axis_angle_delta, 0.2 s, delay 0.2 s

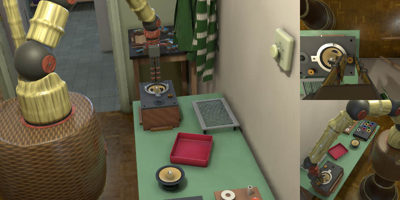R 506 480 157, 0 0 -100, 11 99 0, 32. Base. Camera 187 -1089 956, 15 85 -50, 97 -22 -7

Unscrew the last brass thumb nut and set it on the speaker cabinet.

position: 0.0 0.0 0.1; rotation: -0.01 0.00 -1.00 50.5
base: 0.0 0.0 0.0
